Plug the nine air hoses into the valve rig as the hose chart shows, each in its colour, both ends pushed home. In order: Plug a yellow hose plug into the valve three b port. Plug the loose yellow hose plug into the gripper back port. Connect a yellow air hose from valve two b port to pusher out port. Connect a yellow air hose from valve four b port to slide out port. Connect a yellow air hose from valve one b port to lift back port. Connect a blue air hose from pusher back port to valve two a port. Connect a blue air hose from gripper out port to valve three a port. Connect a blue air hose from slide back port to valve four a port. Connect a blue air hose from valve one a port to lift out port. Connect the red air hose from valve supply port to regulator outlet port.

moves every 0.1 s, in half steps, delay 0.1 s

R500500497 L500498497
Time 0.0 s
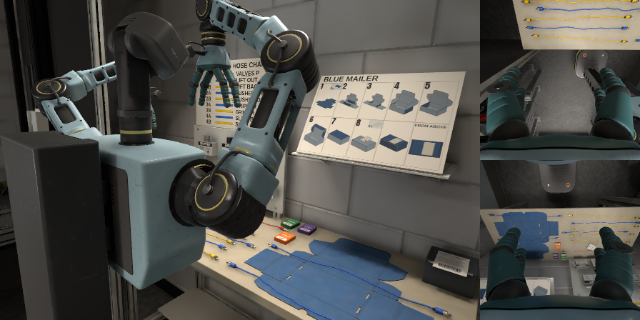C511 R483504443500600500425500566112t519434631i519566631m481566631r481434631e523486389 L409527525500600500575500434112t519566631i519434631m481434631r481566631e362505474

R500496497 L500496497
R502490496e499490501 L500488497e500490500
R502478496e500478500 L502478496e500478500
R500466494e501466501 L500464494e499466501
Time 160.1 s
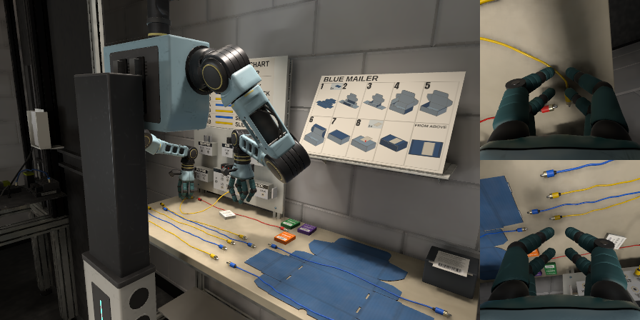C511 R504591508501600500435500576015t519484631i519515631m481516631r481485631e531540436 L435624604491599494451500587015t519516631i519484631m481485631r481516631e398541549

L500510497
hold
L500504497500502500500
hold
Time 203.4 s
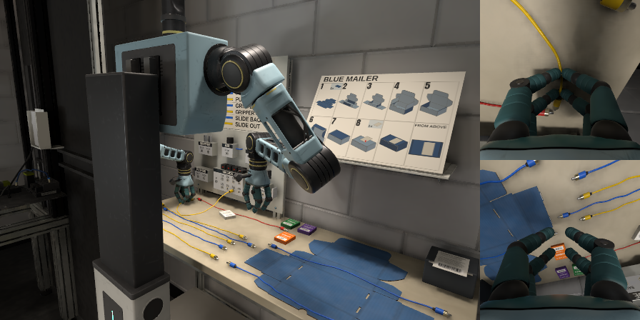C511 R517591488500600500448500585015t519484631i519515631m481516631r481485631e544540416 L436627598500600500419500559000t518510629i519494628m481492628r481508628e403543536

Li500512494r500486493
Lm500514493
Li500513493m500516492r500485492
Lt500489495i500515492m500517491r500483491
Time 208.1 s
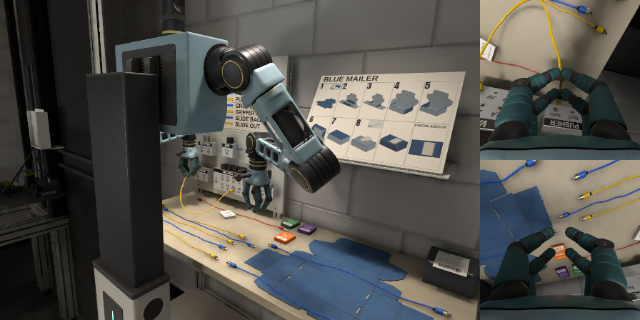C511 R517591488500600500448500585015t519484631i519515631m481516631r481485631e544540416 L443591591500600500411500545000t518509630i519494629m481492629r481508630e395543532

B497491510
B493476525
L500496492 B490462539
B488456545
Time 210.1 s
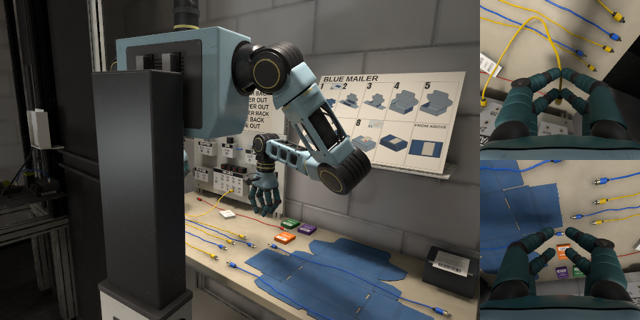C511 R522591480500600500435500576015t519484631i519515631m481516631r481485631e560540413 L434592570500600500405500531000t518509630i519494629m481492629r481508630e395543504

R509500489500494500500 L490478493511540509500
R510500485500492500500 L494452503519554512500
R512498481500490500500 L508426517528550509500
R513500479500490500500 L532402539534526507500
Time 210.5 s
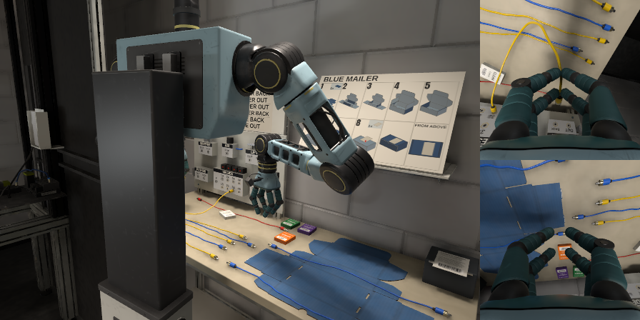C511 R524591479500600500433500574015t519484631i519515631m481516631r481485631e561539412 L433588570496600507413493548000t518509630i519494629m481492629r481508630e391541504

R515500481500490500500 L552392558533500499500
R515500483500490500500 L566406572527486496500e558494558
R515500483500490500500 L569430575520486495500e572494561
R513500485500490500500 L560460569511490497500
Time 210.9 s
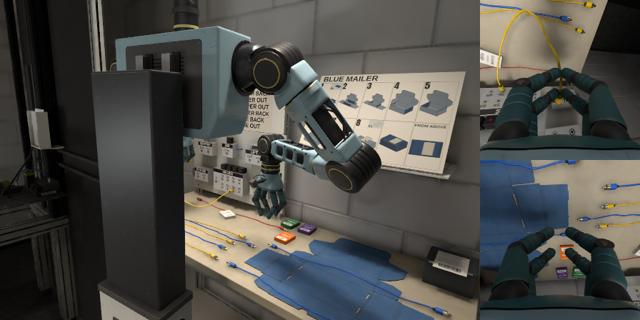C511 R526591476500600500429500570015t519484631i519515631m481516631r481485631e564537409 L440571580495596526417482553000t518509630i519494629m481492629r481508630e393538511

R510500485500492500500 L549480555
R505498487500494500500 L530492532
hold
hold
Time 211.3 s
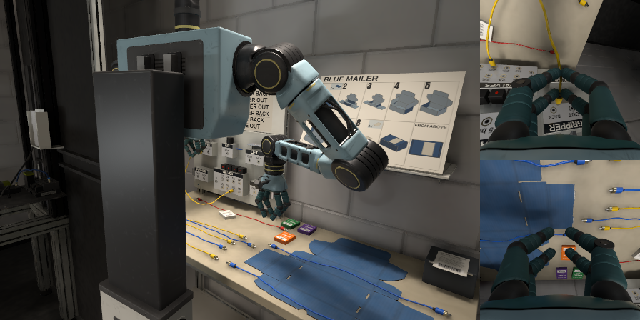C511 R528591473500600500425500566015t519484631i519515631m481516631r481485631e566535407 L450566591495595530415480548000t518509630i519494629m481492629r481508630e404536520

hold
L499500499503500500500
hold
hold
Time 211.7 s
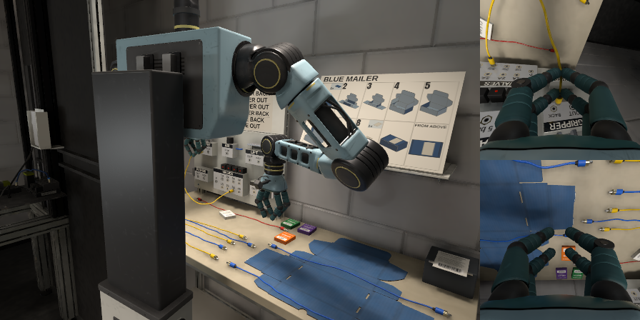C511 R528591473500600500425500566015t519484631i519515631m481516631r481485631e566535406 L450565591495595531415480548000t518509630i519494629m481492629r481508630e404536520

hold
hold
L503496503497512503500
L505496509497522506500
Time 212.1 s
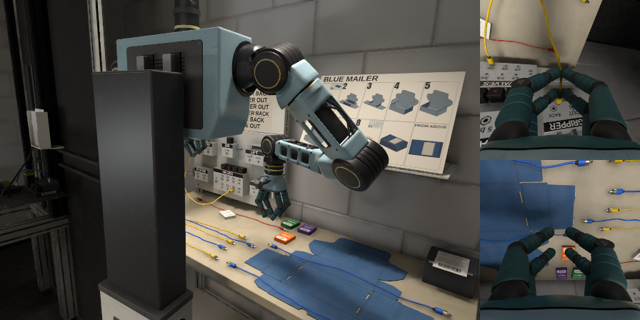C511 R528591473500600500425500566015t519484631i519515631m481516631r481485631e566535406 L450566591495595531415480548000t518509630i519494629m481492629r481508630e404536520

L511496514497520506500
L512500516
L515502516500504500500
L514502515
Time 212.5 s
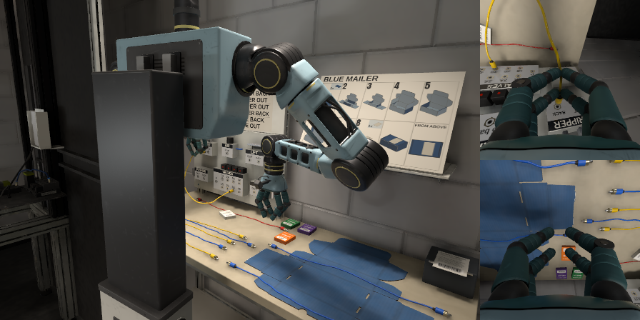C511 R528591473500600500425500566015t519484631i519515631m481516631r481485631e566535406 L452566594495595530421478557000t518509630i519494629m481492629r481508630e406534522

L510504510
L505504509
L504504507
L506502506
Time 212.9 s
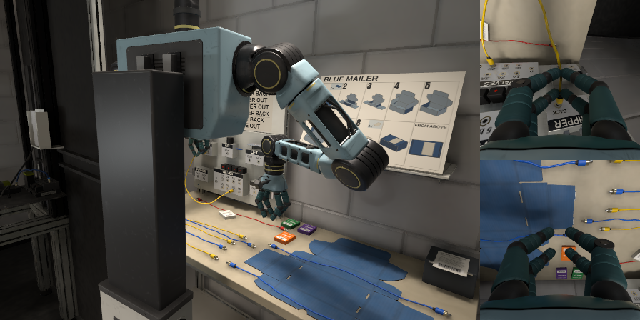C511 R528591473500600500425500566015t519484631i519515631m481516631r481485631e566535406 L454566597496595530421478557000t518509630i519494629m481492629r481508630e408534524

hold
L504498502
hold
hold
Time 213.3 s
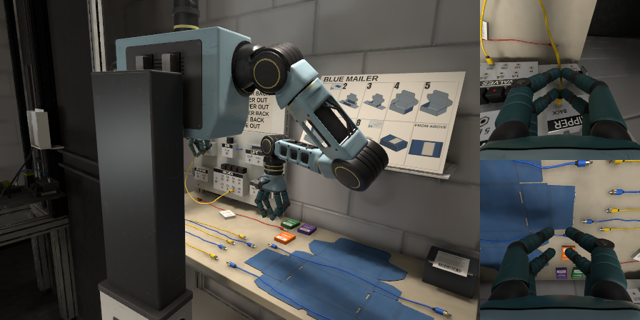C511 R528591473500600500425500566015t519484631i519515631m481516631r481485631e566535406 L455567597496595530421478557000t518509630i519494629m481492629r481508630e409533524

hold
L503498503
hold
L506498503
L506498503
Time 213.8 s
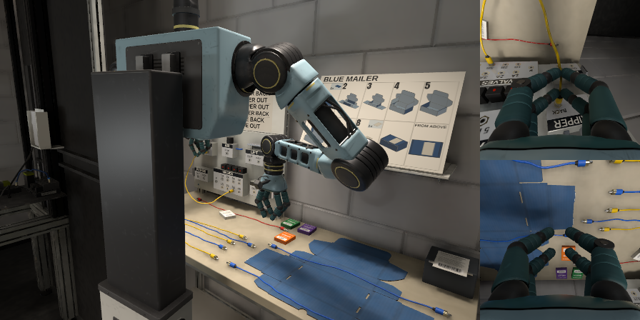C511 R528591473500600500425500566015t519484631i519515631m481516631r481485631e566535407 L455567597496595530421478557000t518509630i519494629m481492629r481508630e409533525

hold
Lt500489495i500515492m500516492r500483492
Lt500493497i500509496m500510496r500489495
Lt500497499i500503499m500504498r500495498
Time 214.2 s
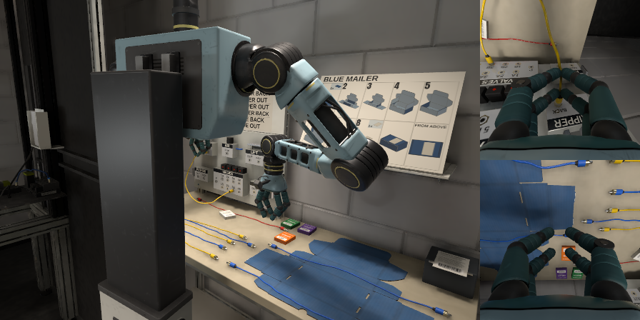C511 R528591473500600500425500566015t519484631i519515631m481516631r481485631e566535407 L455567597496595530421478557000t518509630i519494629m481492629r481508630e410533525

hold
Lm500505498
hold
hold
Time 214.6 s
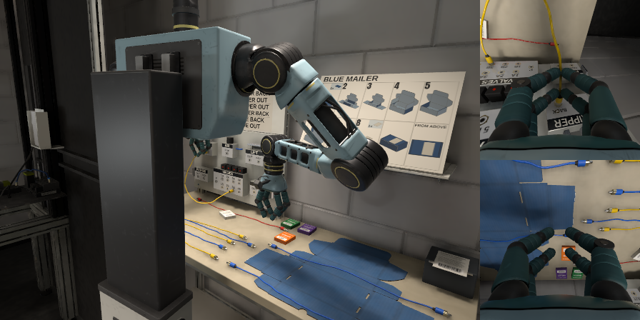C511 R528591473500600500425500566015t519484631i519515631m481516631r481485631e566535407 L455567598496595530421478557000t518509630i519493630m481492630r481509630e410533525

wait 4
L506500503
L507498504i500504498
L508498506
L507498507t500495498i500506497m500506497r500493497
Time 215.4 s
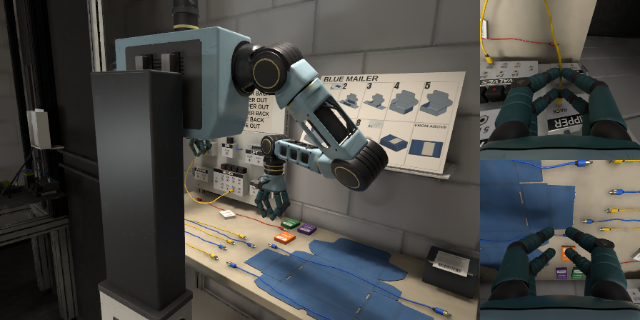C511 R528591473500600500425500566015t519484631i519515631m481516631r481485631e566535407 L455567598496595530421478557000t518509630i519493630m481492629r481509630e410533525

Lt500496499i500504498m500505498r500494498
hold
L507500504
Li500505498
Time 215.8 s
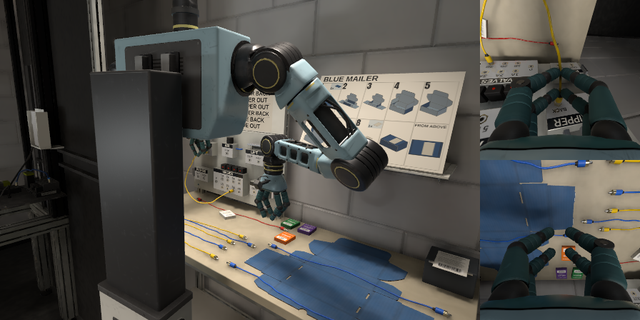C511 R528591473500600500425500566015t519484631i519515631m481516631r481485631e566535407 L455566598496595530421478557000t518509630i519493630m481492629r481509630e410533525

hold
hold
hold
hold
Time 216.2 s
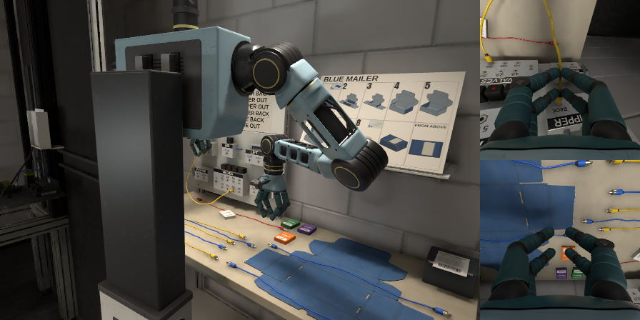C511 R528591473500600500425500566015t519484631i519515631m481516631r481485631e566535407 L456567598496595530421478557000t518508630i519493630m481492629r481509630e410533525

hold
hold
hold
hold
hold
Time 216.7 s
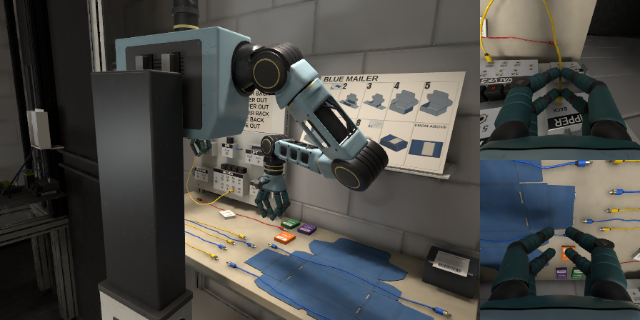C511 R528591473500600500425500566015t519484631i519515631m481516631r481485631e566535407 L456567598496595530421478557000t518508630i519493630m481492629r481509630e410533525

hold
L503500503
L504500504
L506500506
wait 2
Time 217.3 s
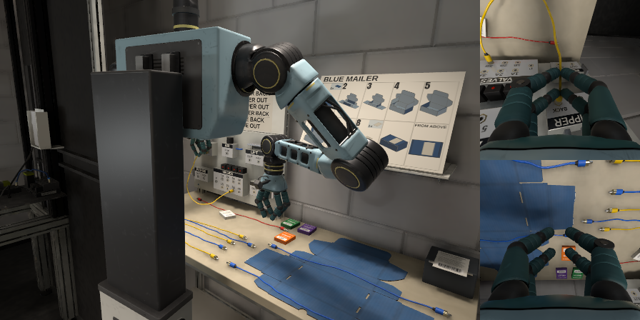C511 R528591473500600500425500566015t519484631i519515631m481516631r481485631e566535407 L456567599496595530421478557000t518508630i519493629m481492629r481509630e411533526

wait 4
L506500506
L507500507
L510500507
L511500509
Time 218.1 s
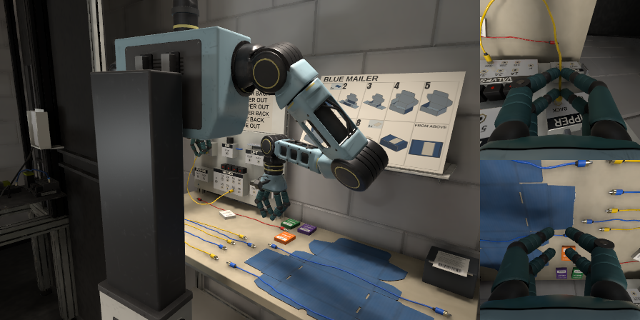C511 R528591473500600500425500566015t519484631i519515631m481516631r481485631e566535407 L456567599495595530421478557000t518508630i519493630m481493629r481509630e411532526

hold
R503502503
hold
hold
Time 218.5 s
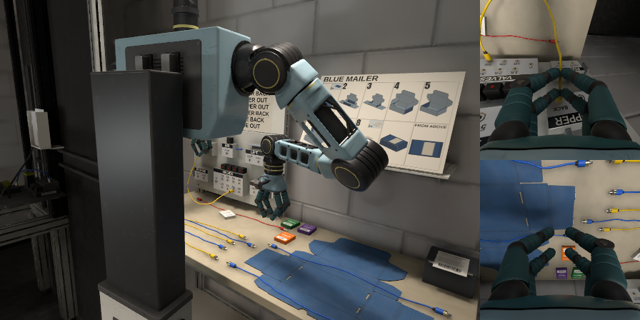C511 R528591473500600500425500566015t519484631i519515631m481516631r481485631e566535407 L457567599495595530421478557000t518508630i519493630m481493629r481509630e412532526

hold
L506500506
hold
L507500507
L508500509
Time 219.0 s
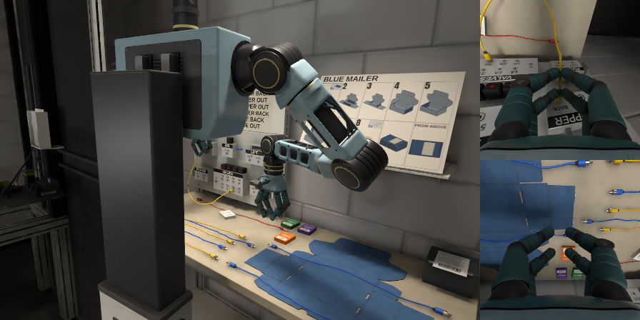C511 R528591473500600500425500566015t519484631i519515631m481516631r481485631e566535407 L457567599496595530421478557000t518508630i519493630m481493629r481509630e412532526

hold
hold
hold
L503502503
L499502499t500499499i500502499m500502500r500497499
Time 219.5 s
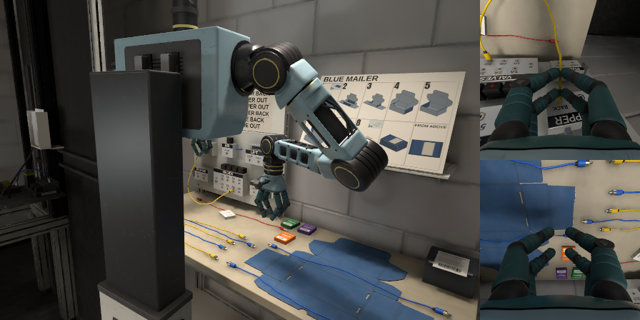C511 R528591473500600500425500566015t519484631i519515631m481516631r481485631e566535407 L457566599495595530421478557000t518508630i519493630m481493629r481509630e412532526

L497502497t500504500i500496501m500496501r500503500
R500500500500502500500 L499498496t500507501i500492502m500492502r500506501
R496504504500514500500 L493488484t500507501i500492502m500492502r500507501
R490506507500526500500 L485476470t500504501m500492502r500506501
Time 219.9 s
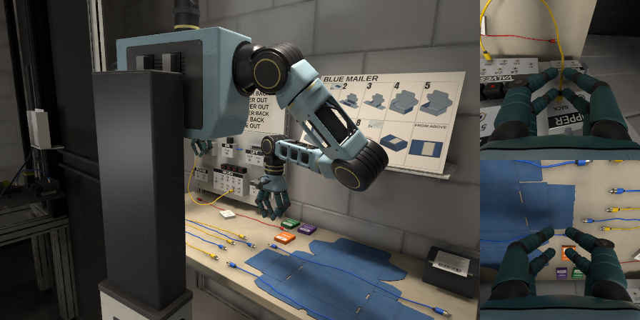C511 R528592473500600500425500566015t519484631i519515631m481516631r481485631e566535407 L457567599496595530421478557009t518513631i519488631m481488630r481512631e411532526

R486510511500540500500 L470474454m500497500r500503500
R484512512500546500500 L458482444i500499500m500499500r500501500
R484514515501552499500 L441502429496500501500
R487514518501554499500 L429526416490500501500e431522442
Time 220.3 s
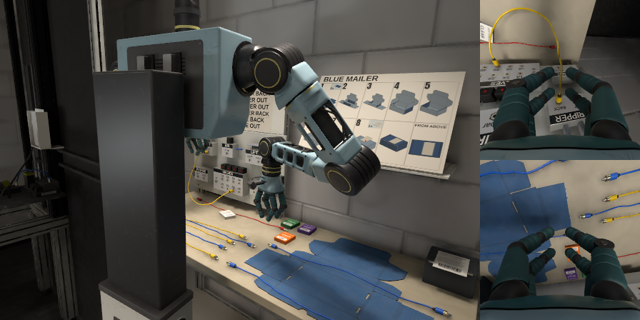C511 R526594476500600500443500582015t519484631i519515631m481516631r481485631e562538408 L452563592496595531421478557015t518516631i519484632m481484631r481516631e405534523

R487516521501556499500 L423560413483502502500e431522430
R487516521501556501500 L424590415477500502500
R487516521501556501500 L431612416473488501500
R488516519500556500500 L440616419473470501500
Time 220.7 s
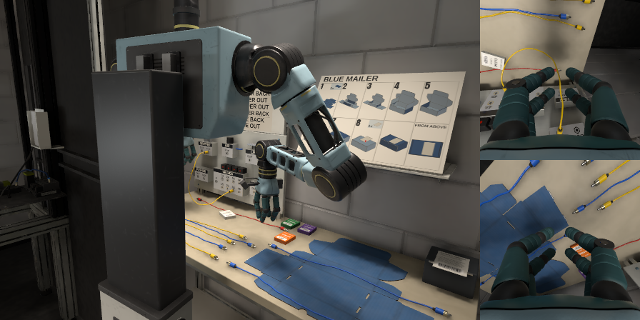C511 R524596480500600500475500597015t519484631i519515631m481516631r481485631e556542410 L438574577495598521421483559015t518516631i519484631m481484631r481516631e392538511

R488514519500556500500 L462598434476448498500
R491514520501556499500 L483576453483430497500
R491516520501556499500 L501556469489418494500e546536467
R492516521501556499500 L509548478494414494500
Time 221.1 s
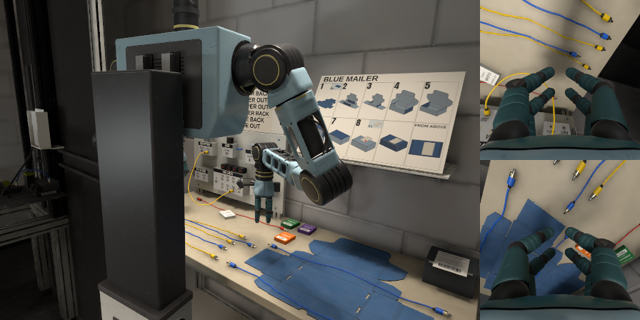C511 R522599484500600500510500600015t519484631i519515631m481516631r481485631e550546412 L432592566493600506405492532015t518516631i519484631m481484631r481516631e391542501

R494516520500556500500 L512542481496414493500
R492514518501554501500 L512540483497416494500
R494514517503550500500 L510540485499416493500
R494512517501548499500 L512540486500418494500
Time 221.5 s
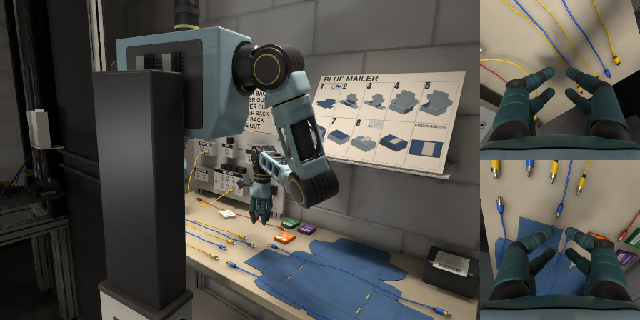C511 R520602488499600500543501590015t519484631i519515631m481516631r481485631e543549414 L434600563496600500402496479015t518516631i519484631m481484631r481516631e399548496

R495512513501542499500 L509536489500426494500
R496510510500536500500 L509528492502440496500
R500506506501522499500 L506516494502462496500
L502506496501482499500
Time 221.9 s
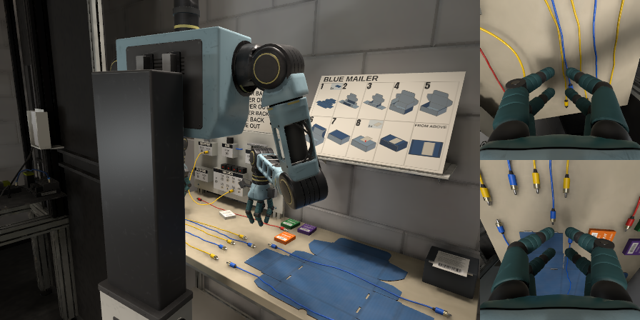C511 R519604490500600500564500577015t519484631i519515631m481516631r481485631e538551416 L436606561500600499420499440015t518516631i519484631m481484631r481516631e406551491

hold
R500500497500500500500
hold
B500501500
B501508500
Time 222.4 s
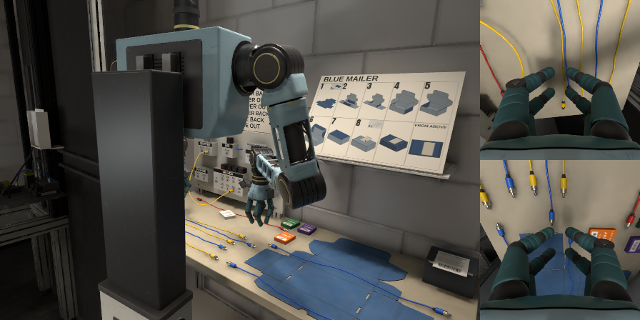C511 R520605491500600500566500575015t519484631i519515631m481516631r481485631e537551416 L436606561501600499423500436015t518516631i519484631m481484631r481516631e408551490

R499498499 B504521501
L496502501 B507535502
B508544502
B508547502
